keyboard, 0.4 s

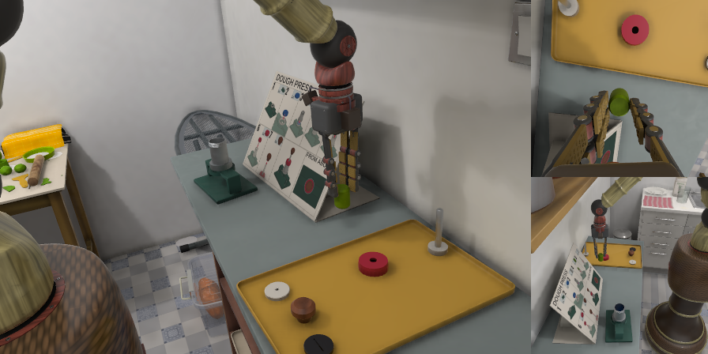R 104 442 855, 1 100 -1, -81 0 -59, 31. Camera 574, -5 43 90, 99 11 0

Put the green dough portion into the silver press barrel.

> a61 r20 w67 q23 x1
